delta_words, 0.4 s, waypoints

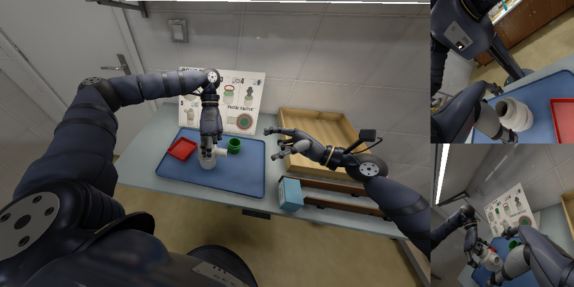R 177 331 305, -97 25 4, 4 0 100, 92, tips 15 -7 125, 24 100 125, 6 100 125, -10 40 66, -21 39 60. L -31 400 369, 0 100 0, -2 0 100, 89, tips 15 5 124, 24 -98 125, 6 -100 125, -10 -40 66, -21 -39 60. Camera 534, 0 74 68, 100 0 0

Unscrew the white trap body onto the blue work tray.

R right 0 close 1t500501500i500500500m500501500r500500499l500500500 L down 17 tipaway 0 open 1t500501500i500499500m500501500r500500500l501500501
